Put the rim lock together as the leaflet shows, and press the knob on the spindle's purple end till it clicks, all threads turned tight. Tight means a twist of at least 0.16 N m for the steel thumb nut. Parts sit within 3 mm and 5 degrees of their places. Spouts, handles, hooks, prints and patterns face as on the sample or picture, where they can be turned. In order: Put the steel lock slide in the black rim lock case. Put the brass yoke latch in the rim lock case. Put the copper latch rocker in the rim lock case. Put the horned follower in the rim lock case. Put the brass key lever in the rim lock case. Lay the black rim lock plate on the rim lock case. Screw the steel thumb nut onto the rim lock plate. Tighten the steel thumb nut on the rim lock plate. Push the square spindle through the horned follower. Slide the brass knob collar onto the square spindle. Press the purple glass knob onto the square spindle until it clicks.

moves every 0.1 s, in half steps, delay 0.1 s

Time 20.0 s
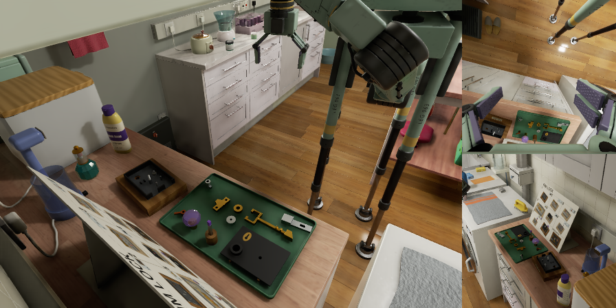C538 R532572451500600500592500461120e571545377

hold
B500498500
B502494500
B504488500
B505481500
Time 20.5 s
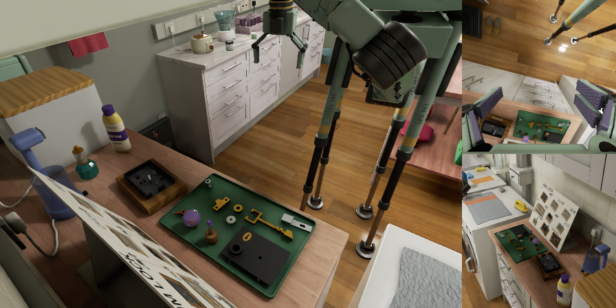C538 R530572451500600500592500461120e570545377

B506474500
B508469500
B509465501
B510463501
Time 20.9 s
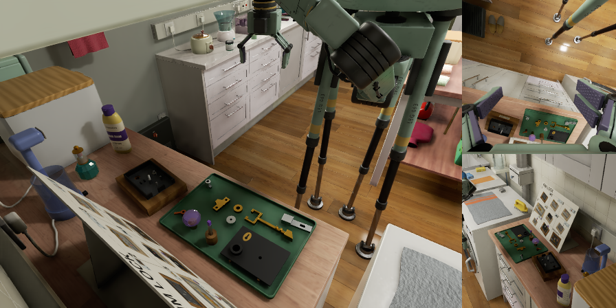C538 R518572452500600500592500461120e560545378

B510461500
B511459500
B511458500
B511458500
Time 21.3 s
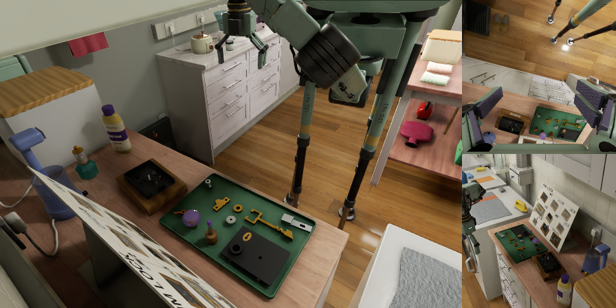C538 R499572455500600500592500461120e538545381

B511460500
B510464501
B509466501
B507471500
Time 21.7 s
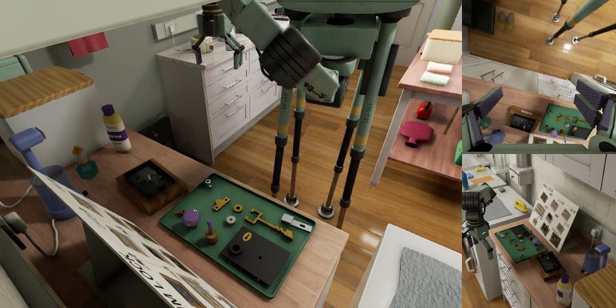C538 R482572457500600500592500462120e522545383

B506477500
B505483500
B503488500
hold
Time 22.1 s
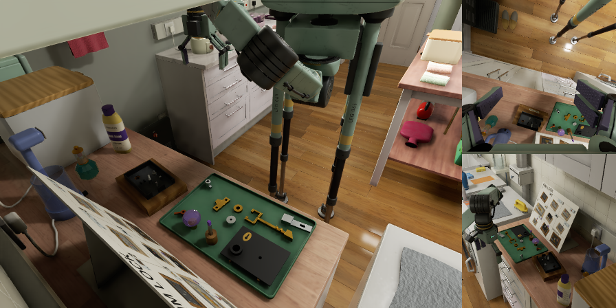C538 R473572458500600500592500462120e513545385

hold
hold
hold
hold
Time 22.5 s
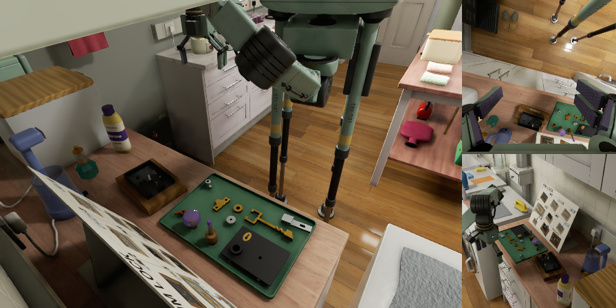C538 R474572458500600500592500462120e513545385

hold
R503502492500492500460
R504504483500484500460
R507508468500468500460
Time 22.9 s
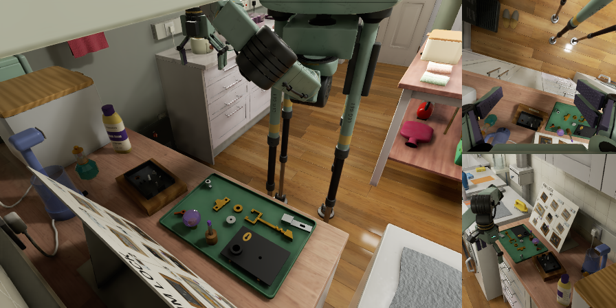C538 R474573457500600500594500467117e515545384

R510512452500452500460
R515516433500436500460
R519518421500424500460
R524522413500414500460
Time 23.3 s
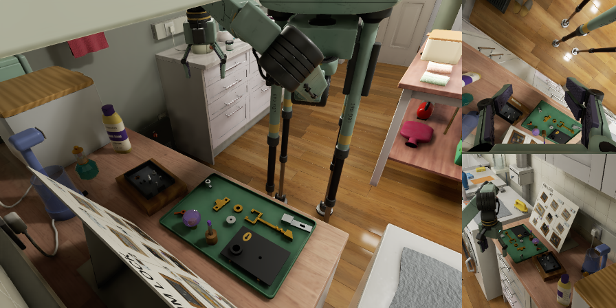C538 R476575446500600500600500503089e525544379

R526522409500408500460e594510466
R530522412500408500462e583522469
R531522413500410500500
R534522412498408499500
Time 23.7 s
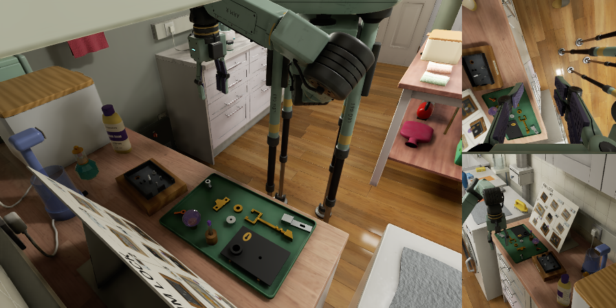C538 R483581424499600500570500571048e551547370

R536524413499406497500
R536524413501408498500e586516497
R537522414500410500500e577526496
R542522415498408499500e585512509
